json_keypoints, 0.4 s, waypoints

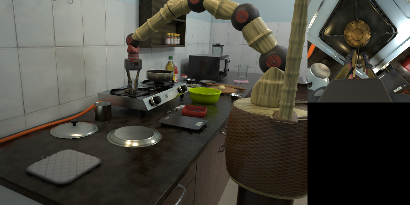R 757 -48 133, 0 1 -100, -72 -69 0, 15. Base. Camera 7 1172 425, 44 -87 -25, -89 -46 2
{"arm": {"points": [757.2, -48.4, 252.9, 769.6, -35.4, 133.0, 744.4, -59.6, 132.8]}, "base": [0.0, 0.0, 0.000]}

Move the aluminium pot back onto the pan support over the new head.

{"arm": {"points": [757.1, -50.2, 279.4, 776.1, -30.5, 159.4, 737.4, -68.2, 159.3]}, "base": [0.1, 0.0, 0.000]}
